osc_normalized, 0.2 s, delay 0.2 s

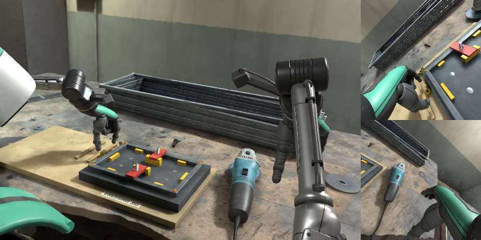R 609 -346 204, 0 2 -100, 100 5 0, 96, tips 15 -12 123, 21 106 124, 4 106 125, -13 107 122, -28 104 102. L 640 194 65, -1 -1 -100, -99 -10 1, 33, tips 15 -14 125, 15 -80 126, 6 -44 74, -10 -40 66, -22 -39 60. Base. Camera 6 -509 500, 77 53 -35, 59 -80 7

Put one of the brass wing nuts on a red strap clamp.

[0.000, 0.000, 0.000, 0.000, 0.000, 0.000, -1.00, 0.000, 0.000, 0.000, 0.000, 0.000, 0.000, 0.000, 0.000, 0.000, 0.000, 0.000, 0.000, 0.000, 0.000, 0.000, -0.002, 0.000, -0.058, 0.003, 0.008, -0.028, 0.32, 0.000, 0.000, 0.000, 0.000, 0.000, 0.000, 0.000, 0.000, 0.000, 0.000, 0.000, 0.000, 0.000, 0.000, 0.000, 0.000, 0.000, 0.000]
